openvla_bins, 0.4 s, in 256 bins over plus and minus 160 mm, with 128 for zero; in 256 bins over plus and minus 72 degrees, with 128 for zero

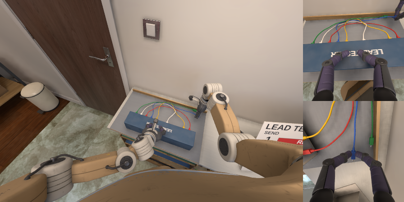R 288 86 769, 0 59 81, 55 -68 49, 5, tips 0 -11 145, 0 10 146. L 31 141 677, 27 -14 95, 93 30 -22, 20, tips 0 18 146, 0 -18 147. Base. Camera 738, 0 -59 -81

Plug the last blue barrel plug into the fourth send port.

87 125 107 128 160 172 0 128 128 128 128 128 128 128 128 128 128 128 128 68 128 128 128 128 128 128 128 128 128
